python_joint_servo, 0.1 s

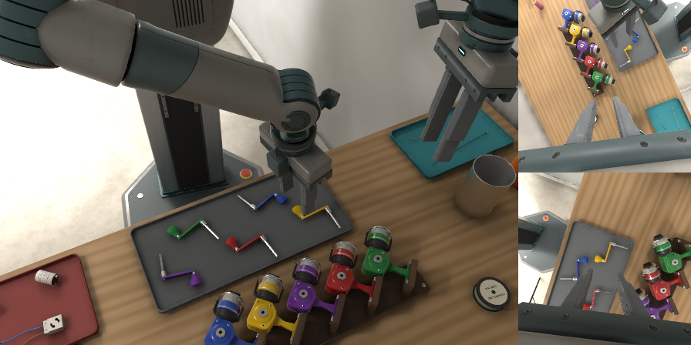R joints 113 -5 -118 90 -61 56 -30, 529 161 109, -3 11 -99, 93 37 1, 50. L joints 125 55 -110 99 -69 85 -55, 610 340 295, 14 -13 -98, -98 12 -15, 36. Torso joints 719. Camera 985 -37 825, -58 16 -80, 26 97 0
right.servo_j([1.980, -0.093, -2.054, 1.569, -1.056, 0.985, -0.531])
right.gripper.move(0.050)
left.servo_j([2.190, 0.952, -1.923, 1.726, -1.202, 1.485, -0.966])
left.gripper.move(0.036)
torso.move(0.719)

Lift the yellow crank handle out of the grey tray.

right.servo_j([1.954, -0.183, -2.106, 1.533, -1.055, 0.895, -0.374])
left.servo_j([2.206, 0.976, -1.933, 1.763, -1.202, 1.451, -0.749])
